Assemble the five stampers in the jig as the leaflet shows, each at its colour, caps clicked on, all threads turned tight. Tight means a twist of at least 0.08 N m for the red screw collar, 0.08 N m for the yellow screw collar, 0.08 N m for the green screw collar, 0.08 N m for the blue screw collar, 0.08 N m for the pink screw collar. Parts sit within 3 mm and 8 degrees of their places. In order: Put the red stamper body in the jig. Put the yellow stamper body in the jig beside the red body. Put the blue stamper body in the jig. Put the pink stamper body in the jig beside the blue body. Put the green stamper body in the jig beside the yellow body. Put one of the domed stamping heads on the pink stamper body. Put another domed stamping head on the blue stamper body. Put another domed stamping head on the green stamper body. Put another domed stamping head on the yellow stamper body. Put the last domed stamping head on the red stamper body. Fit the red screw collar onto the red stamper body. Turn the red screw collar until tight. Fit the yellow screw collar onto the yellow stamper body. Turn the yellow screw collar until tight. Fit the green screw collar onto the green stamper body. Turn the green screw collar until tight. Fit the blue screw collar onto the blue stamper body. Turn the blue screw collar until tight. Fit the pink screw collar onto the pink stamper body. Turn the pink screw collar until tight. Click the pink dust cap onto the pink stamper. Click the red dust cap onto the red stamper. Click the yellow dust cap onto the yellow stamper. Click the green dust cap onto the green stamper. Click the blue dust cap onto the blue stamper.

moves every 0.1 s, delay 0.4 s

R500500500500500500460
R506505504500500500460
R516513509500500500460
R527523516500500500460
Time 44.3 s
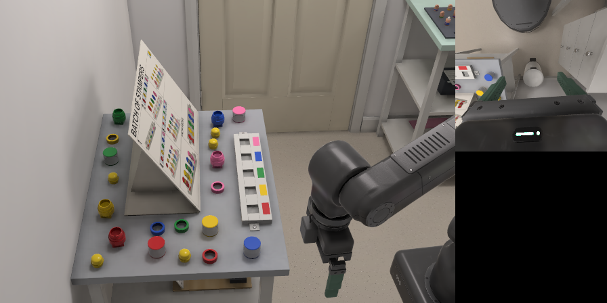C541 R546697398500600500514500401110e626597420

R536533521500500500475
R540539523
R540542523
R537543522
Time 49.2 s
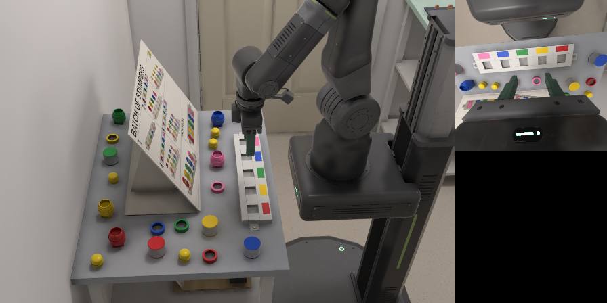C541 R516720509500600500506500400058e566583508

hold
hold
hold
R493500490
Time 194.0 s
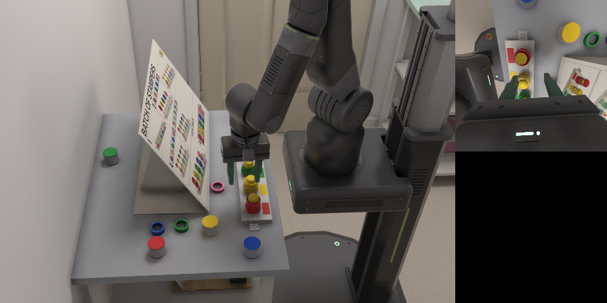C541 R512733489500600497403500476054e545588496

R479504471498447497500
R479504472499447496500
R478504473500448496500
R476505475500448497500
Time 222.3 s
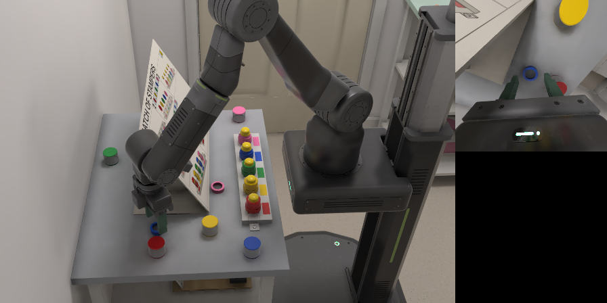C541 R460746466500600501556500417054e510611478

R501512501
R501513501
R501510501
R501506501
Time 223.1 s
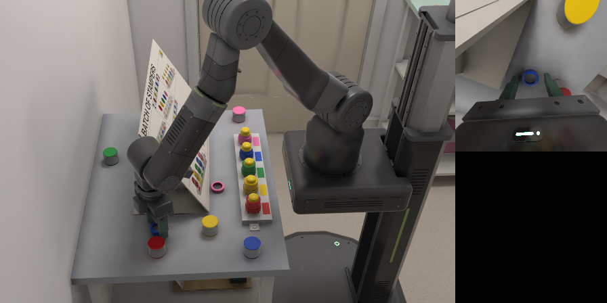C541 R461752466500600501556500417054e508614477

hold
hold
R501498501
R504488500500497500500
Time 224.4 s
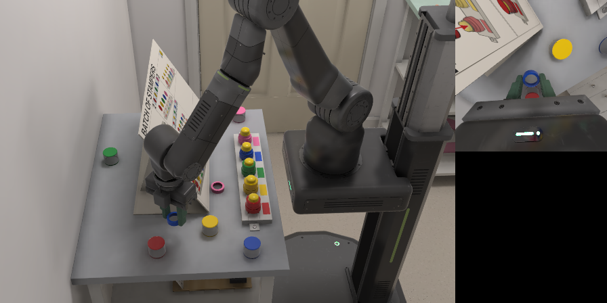C541 R474740464501600503589500455035e519605478

R535489551499462499500
R529493556499463499500
R525495558500464499500
R524496558500464500500
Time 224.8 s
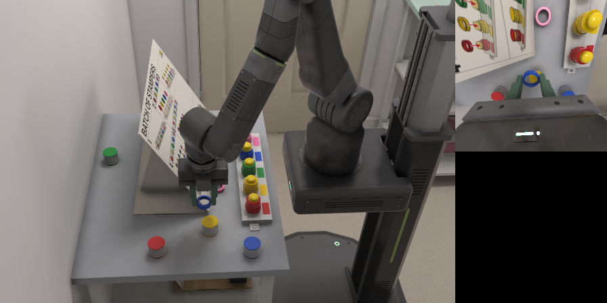C541 R491733474499600504599500515035e533595485

R524497558500464500500
R524498559500464499500
R522501556500466499500
R520504550501470499500
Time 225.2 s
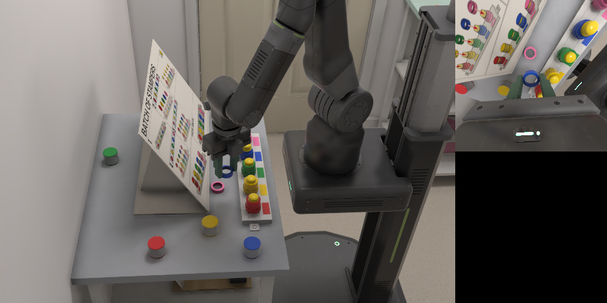C541 R503730498499600501577500564035e543588499

R514508537501477499500
R509511524501485499500
R504509512501492500500
hold
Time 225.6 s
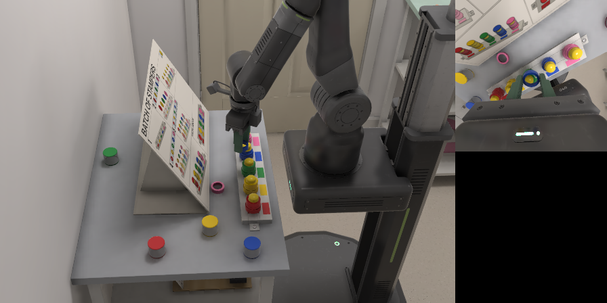C541 R513730522499600499536501593035e547586511

R500500500500500500500
hold
hold
hold
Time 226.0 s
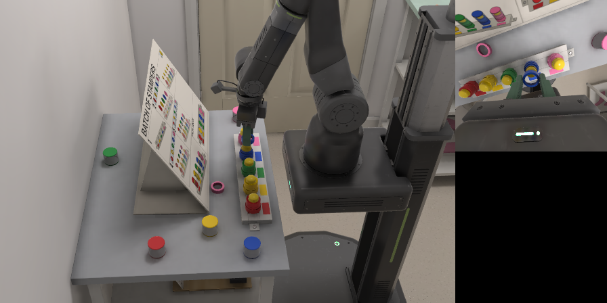C541 R517734531500600500517500599035e542587515

hold
R499500500
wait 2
R500500500
hold
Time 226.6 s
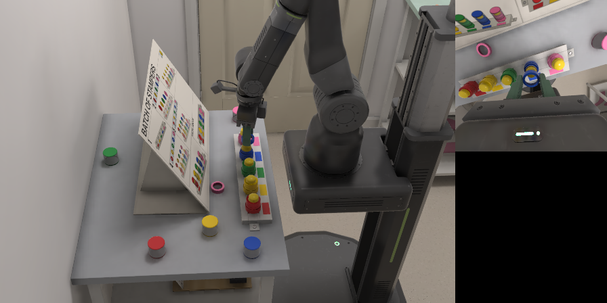C541 R517733531500600500517500598035e542587515

hold
R500506500
R500512501
R499514501
R500513500
R500510500
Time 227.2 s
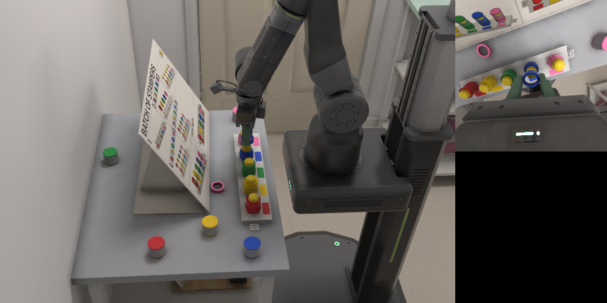C541 R516734531500600500517500598035e541587515

R500507500
R500505500
R501505500500502500500
R500505500500516500504
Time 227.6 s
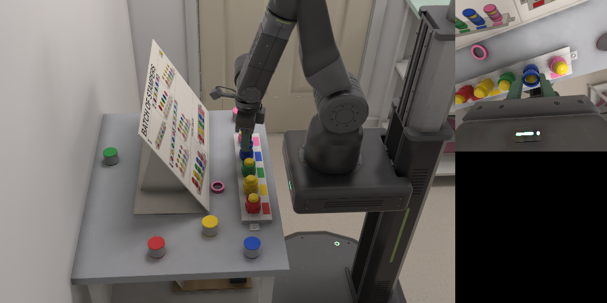C541 R516739531500600500517500598035e531591515

R500504500500532500500
R501502500500544500500
R501502499500552500500
R501502499500556500500
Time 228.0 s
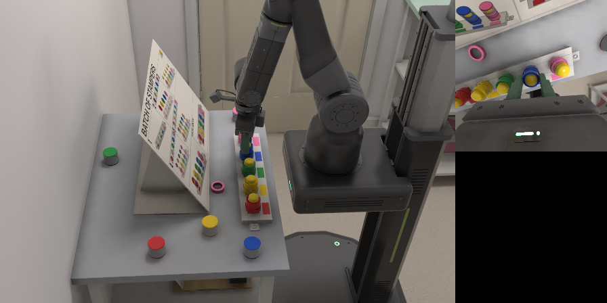C541 R516741531500600500518500598035e527592515

R500501499500556500500
R500501499499556500500
R500501499499556500500
R500501499500557500500
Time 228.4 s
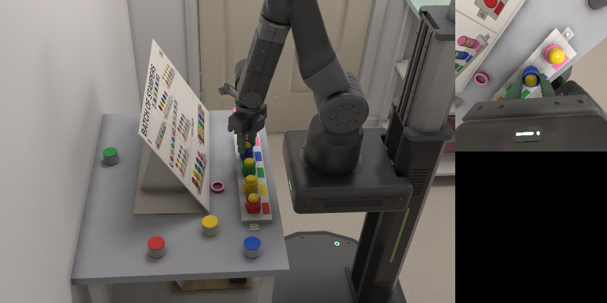C541 R516742531500600500570500571035e526593515

R500501499500557500500
R500501499500556500500
R500501499499556500500
R500501499500556501500
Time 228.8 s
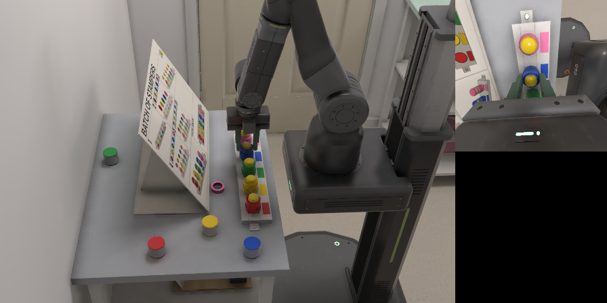C541 R516742531500600500600500497035e526593515

R500501499500556501500
R500501499500556500500
R500501499499557500500
R500501499499557500500
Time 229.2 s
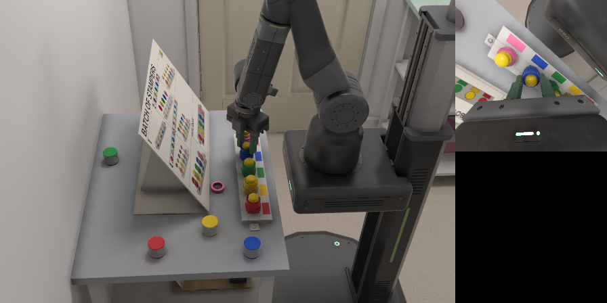C541 R516742531500600500566500425035e526593515

R499501499500556500500
R499501499500556500500
R499501499500556501500
R499501499500556501500
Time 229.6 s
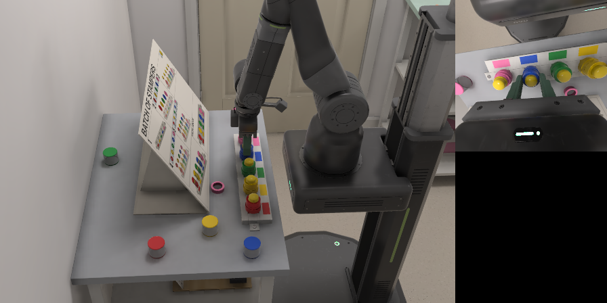C541 R516742531500600500490500401035e526593515

R499501499500557501500
R499501500500557501500
R499502500500556501500
R499501500500556500500
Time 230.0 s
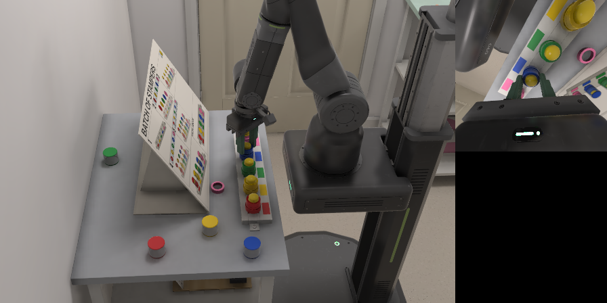C541 R516742531500600500420500440035e526593515

R499501500500556500500
R500502500500556501500
R500501500500555501500
R500501500500545500500
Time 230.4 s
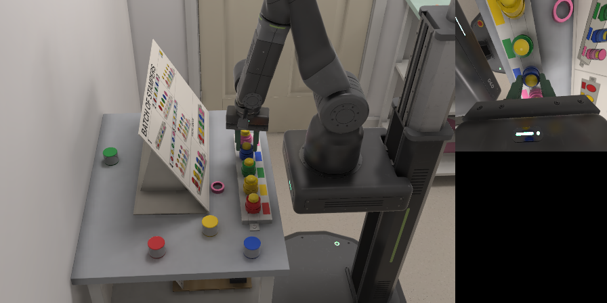C541 R516742531500600500402500518035e526593515

R500501500500533500500
R500501500500518500500
hold
hold
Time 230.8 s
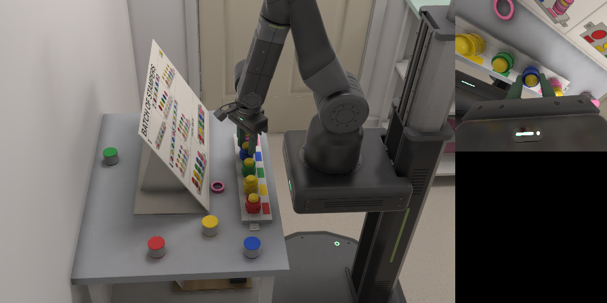C541 R516742531500600500445500584035e526593515

R500501500500501500510
hold
R500501500500500500500
hold
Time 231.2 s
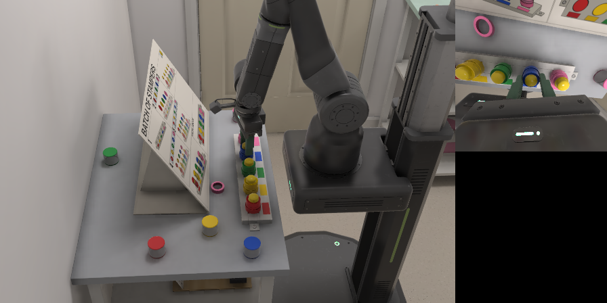C541 R516742531500600500473500596035e526593515

R500501500500497500500
R500499500500484500500
R500499499500469500500
R501499499500456500500
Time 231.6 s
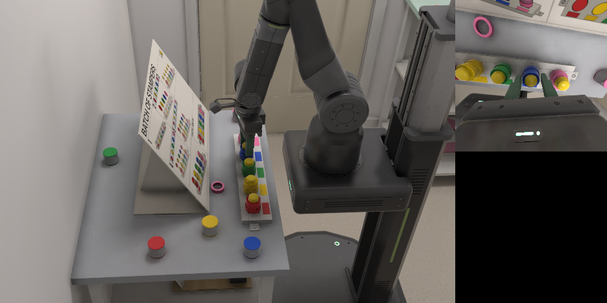C541 R516742531500600500473500596045e526593515

R501500500500448500500
R501500500500445500500
R500500500500444500500
R500499500500444500500
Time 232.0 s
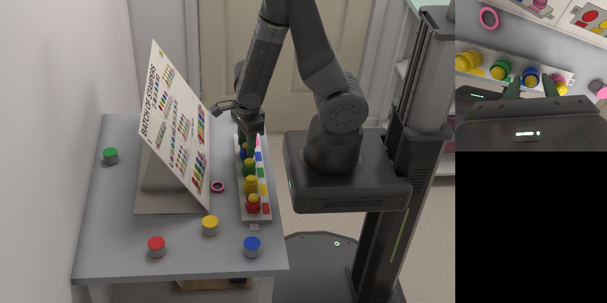C541 R516742531500600500452500588045e525593515

R500499500500444500500
R501500500500445500500
R501500500500445500500
R501500500500444500500
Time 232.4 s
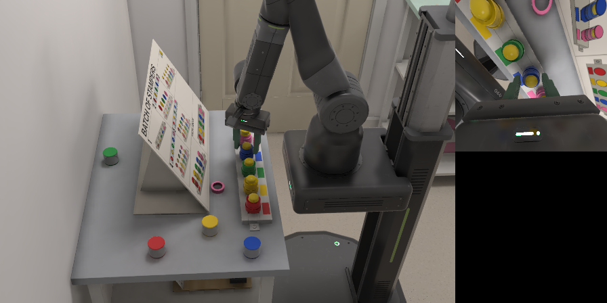C541 R516742531500600500404500527045e525593515

R500500500500444500500
R500500500500444500500
R500500500500444500500
R501500500500444500500
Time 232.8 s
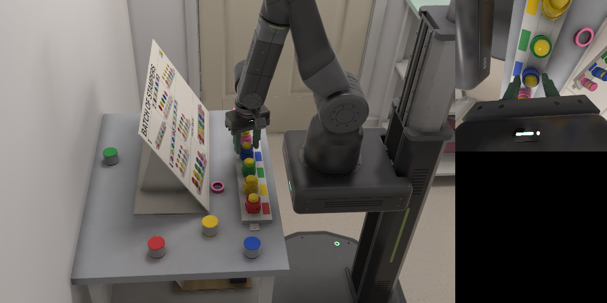C541 R516742531500600500414500448045e526593515

R501500500500445500500
R500499500500445500500
R500499500500444500500
R500500500500444500500
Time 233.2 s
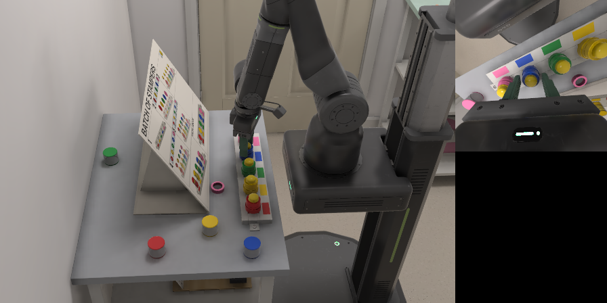C541 R516742531500600500470500405045e526593515

R501500500500444500500
R501500500500444500500
R500500500500444500500
R500500500500444500500
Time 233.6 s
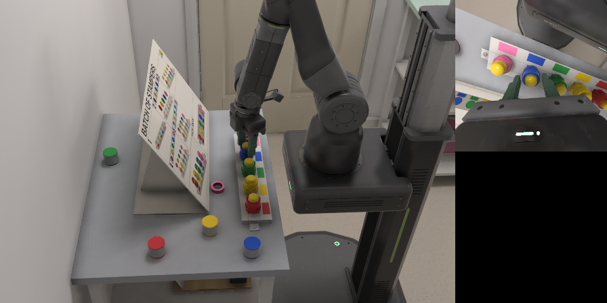C541 R516742531500600500558500419045e526593515

R500500500500445500500
R501499500500445501500
R501499500500444501500
R501500500500444500500
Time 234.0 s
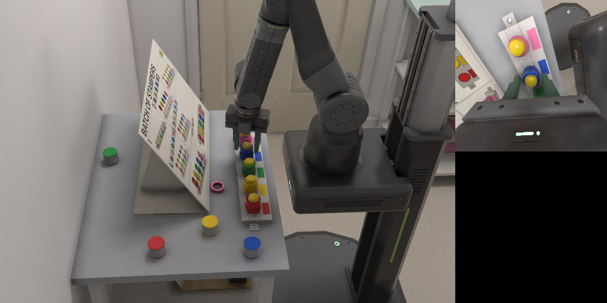C541 R516742531500600500599500487045e526593515

R500500500500446500500
R500500500500456500500
R500500500500468500484
R500500500500483500500
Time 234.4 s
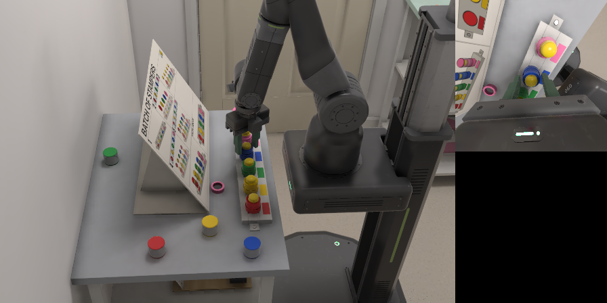C541 R516742531500600500577500564045e526593515

R500499500500494500500
hold
R501500500
hold
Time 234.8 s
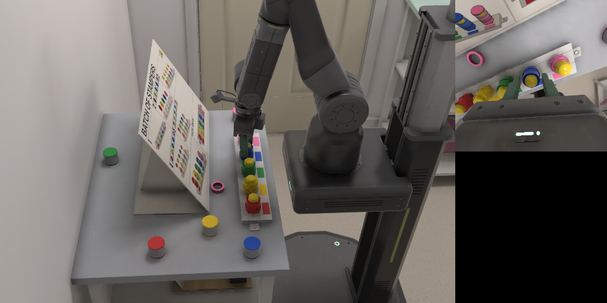C541 R516742531500600500522500598045e525593515

R501500500500503500500
R501500500500516500500
R500501499500532500500
R500501499500545500500
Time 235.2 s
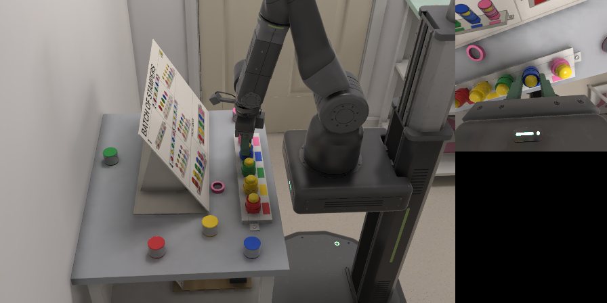C541 R516742531500600500517500599035e526593515

R500501499500552500500
R501501499500555500500
R500501499500556500500
R500501499500556500500
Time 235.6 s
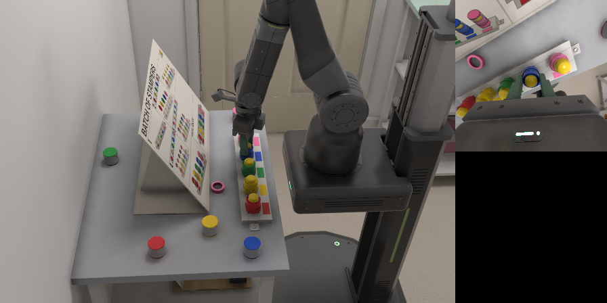C541 R516742531500600500539500592035e526593515

R500501499500556500500
R500501499500556501500
R500501499500556501500
R500501499500556500500
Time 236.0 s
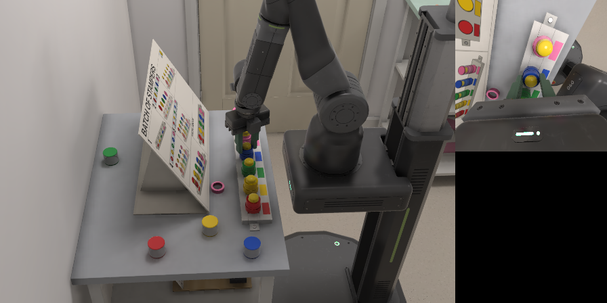C541 R516742531500600500593500537035e526593515

R500501499499556500500
R500501499499556500500
R499501499500556500500
R499501499500556500500
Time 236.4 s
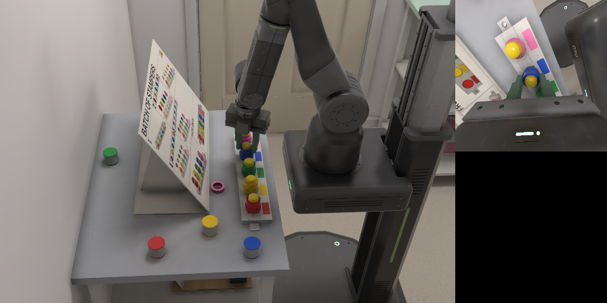C541 R516742531500600501590500457035e525593515

R499501499500556501500
R499501500500556501500
R499501500500556501500
R499501500500556500500
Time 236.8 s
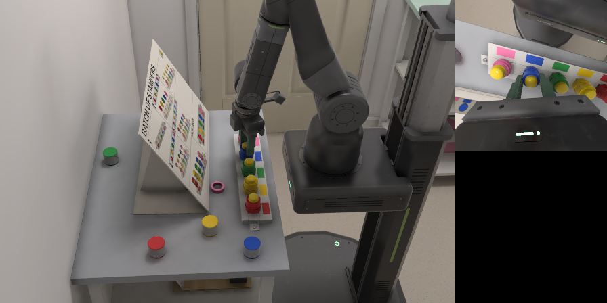C541 R516742531500600500530500405035e525593515

R499501500500556500500
R499501500500556501500
R500501500500556501500
R500501500500556500500
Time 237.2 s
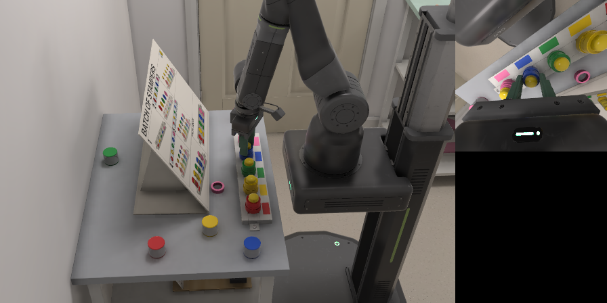C541 R516742531500600500460500409035e525593515

R500501500500556500500
R500501500500556500500
R500501500500556500500
R500501500500556500500
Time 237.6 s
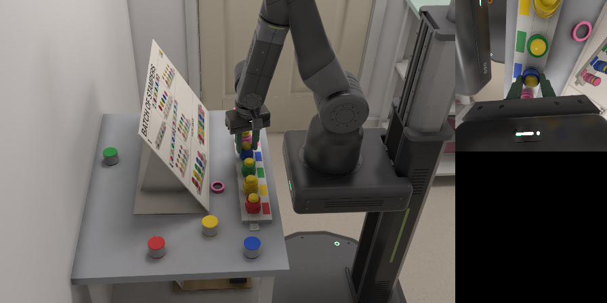C541 R516742531500600500403500477035e525593515

R500501500500554500500
R501501500500545500500
R501501500500533500500
R501501500500518500500
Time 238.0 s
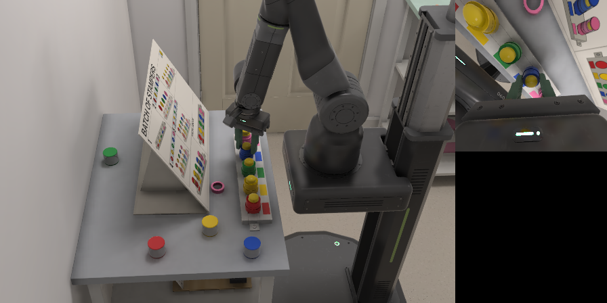C541 R516743531500600500417500556035e525593515

hold
hold
R500501500500500500510
hold
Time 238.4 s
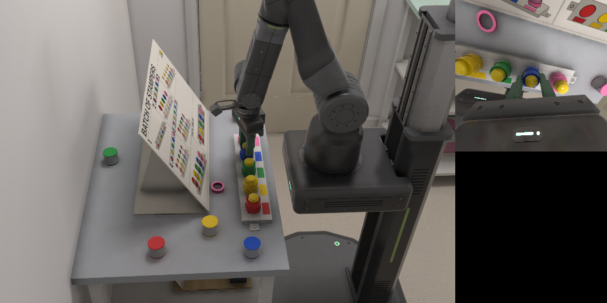C541 R516743531500600500468500595035e525593515

hold
hold
hold
hold
R500499500500497500500
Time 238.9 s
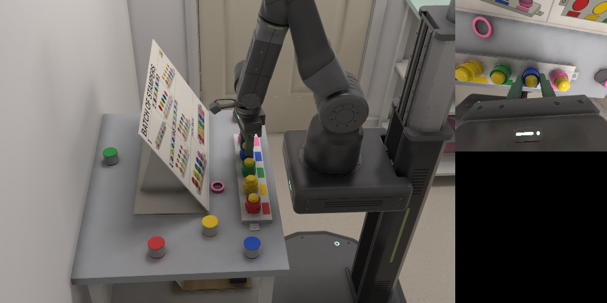C541 R516743531500600500474500596035e525593515

R500499500500483500500
R501499500500467501500
R501499499500453501500
R500500499500446500500
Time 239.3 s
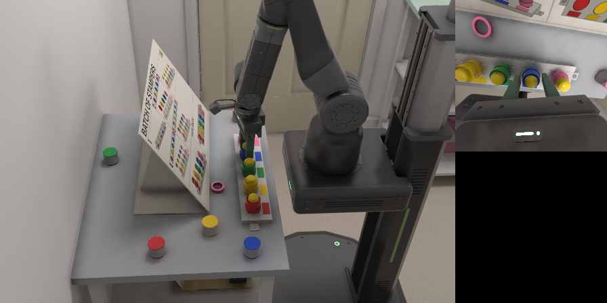C541 R516743531500600500473500596045e525594515

R500500500500443500500
R500500500500442500500
R501500500500442500500
R501500500500444500500
